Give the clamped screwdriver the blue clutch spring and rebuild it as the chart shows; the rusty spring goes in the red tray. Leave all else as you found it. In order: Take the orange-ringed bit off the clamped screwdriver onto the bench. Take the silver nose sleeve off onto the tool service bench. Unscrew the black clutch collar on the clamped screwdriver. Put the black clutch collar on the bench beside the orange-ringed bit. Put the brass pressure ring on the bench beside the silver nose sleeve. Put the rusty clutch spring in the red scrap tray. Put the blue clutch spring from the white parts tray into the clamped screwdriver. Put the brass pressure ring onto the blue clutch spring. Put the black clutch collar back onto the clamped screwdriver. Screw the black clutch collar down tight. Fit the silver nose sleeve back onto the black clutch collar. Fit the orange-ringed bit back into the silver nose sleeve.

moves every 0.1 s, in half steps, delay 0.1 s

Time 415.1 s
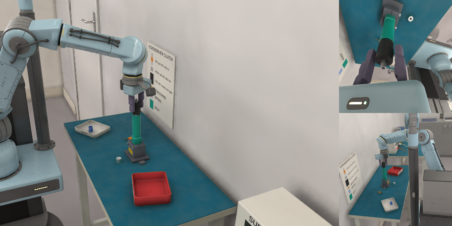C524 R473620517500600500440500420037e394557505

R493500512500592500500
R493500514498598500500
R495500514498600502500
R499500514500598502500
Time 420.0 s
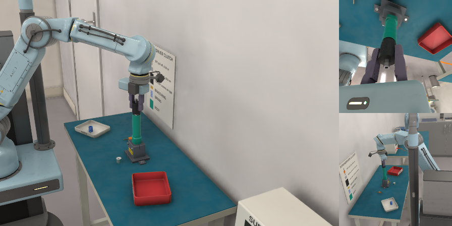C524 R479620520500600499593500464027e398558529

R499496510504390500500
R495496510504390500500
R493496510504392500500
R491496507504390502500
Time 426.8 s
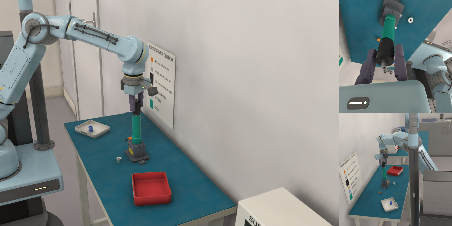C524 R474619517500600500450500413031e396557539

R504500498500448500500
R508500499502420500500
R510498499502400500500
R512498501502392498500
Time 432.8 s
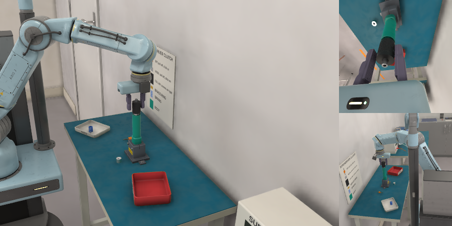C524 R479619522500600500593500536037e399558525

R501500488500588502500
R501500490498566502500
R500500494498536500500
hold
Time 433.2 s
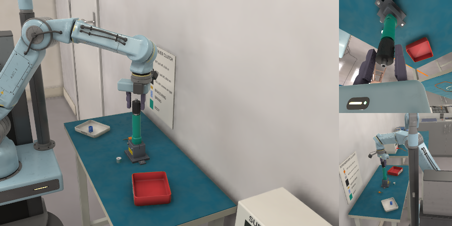C524 R480619520499600500597500477037e399558528

hold
hold
R496500502500500500463
R494500504500496500500
R496498506502474500500
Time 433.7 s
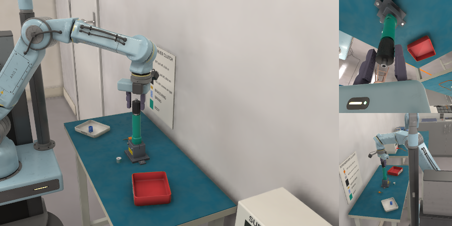C524 R479619520500600500597500475037e399558528

R498498506502446500500
R497498510500420500500
R495498512500400500500
R493498512502392500500
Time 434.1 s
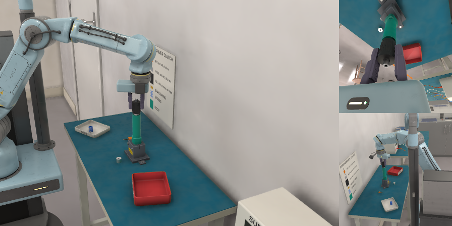C524 R479619521500600500599500512027e398558526

R491496509502392500500
R489496507502392498500
R488496505502392498500
R486496503502392500500
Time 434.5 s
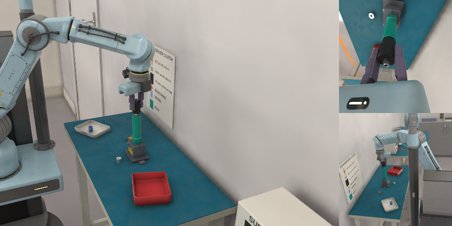C524 R478619524500600499559501580027e397557523

R486494501502394500500
R486494497504394500500
R486494495504394500500
R486494493502394500500e487494487
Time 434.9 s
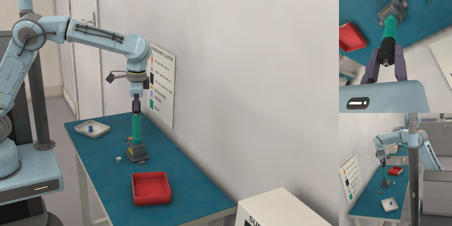C524 R475619524500600499483501599027e395556519

R489492491504396500500
R491492489504396500500
R493492487504398500500
R495492486504400500500
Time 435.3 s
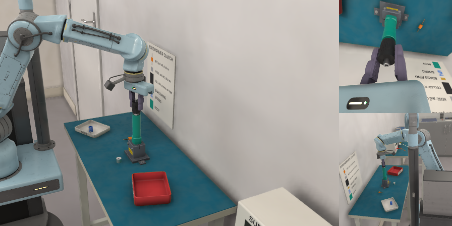C524 R473619523500600499418500557027e393555516

R497492486504400500500
R499492486504398500500
R501492486502398500500
R503492486502400500500
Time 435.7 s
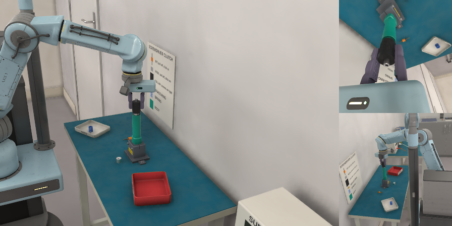C524 R472619521500600499401500484027e393555511

R505494488502412500500
R507500490502430500500
R502500494502458500500
R502502496500484500500
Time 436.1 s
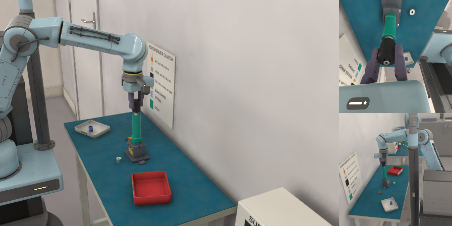C524 R473618519500600500434500425027e394557506

R500500498
hold
hold
R500490498500504500500
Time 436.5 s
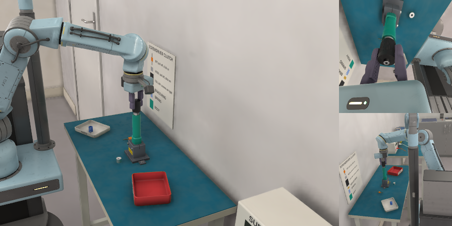C524 R474618518500600500437500422027e394557506

R500476500500508500500
R498460502500528500500
R496450504500552500500
R493444508498568500500
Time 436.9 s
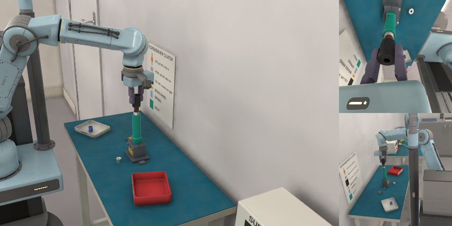C524 R473611519500600500426500433027e393556507

R491442507498576500500
R468466504500578500500
R434500495500576502500
R418526494498576502500
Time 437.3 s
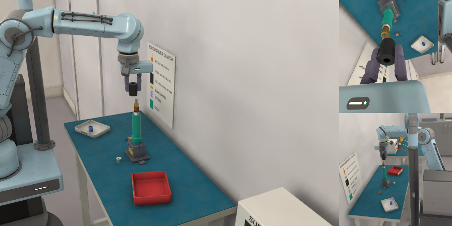C524 R468603519500600500401500483027e389553511

R424542503498578500500
R443558514500578500500e451480535
R464568527500576502500e479490537
R483574537500574502500e502500526
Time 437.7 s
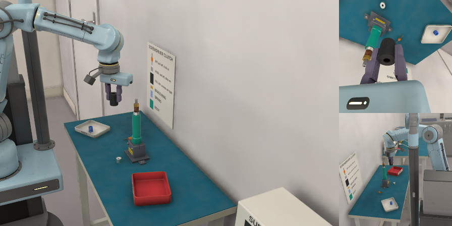C524 R453613521500600500409500540027e374547517

R491578539498572500500
R497580540498572500500
R497580540498574502500
R497582540500574500500
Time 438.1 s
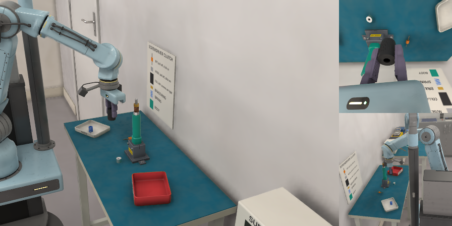C524 R451631530500600500443500582027e376547522

R499584540500574500500
R499584538500572500500
R498582526498550500500
R497574514498528500500
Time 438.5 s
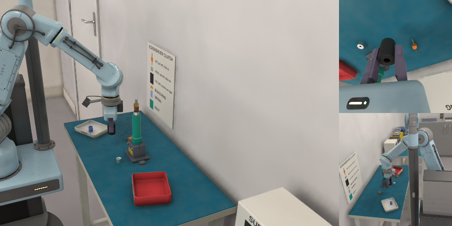C524 R451649538500600500492500600027e385550525

R500560504500512500500
R500544500
R500530500
R500518500
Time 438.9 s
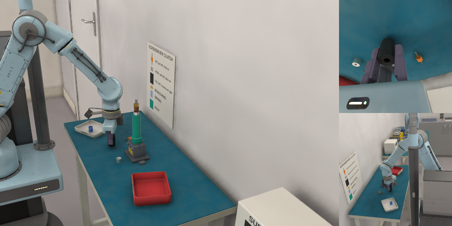C524 R451661539500600500500500600027e392554527

R500508500
hold
hold
R500500500500500500510
R500500500500500500509
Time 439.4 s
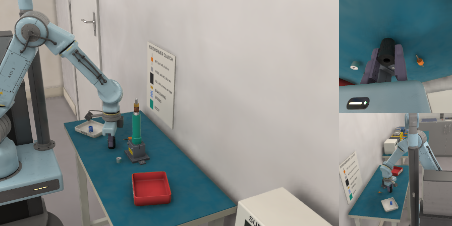C524 R451663539500600500500500600027e394555527

hold
hold
hold
R500498502
R500494504
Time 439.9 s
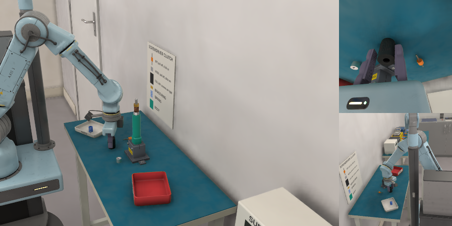C524 R451663539500600500500500600036e394555527

R500482504
R500468500500504502500
R503448492500522502500
R505438482502542504500
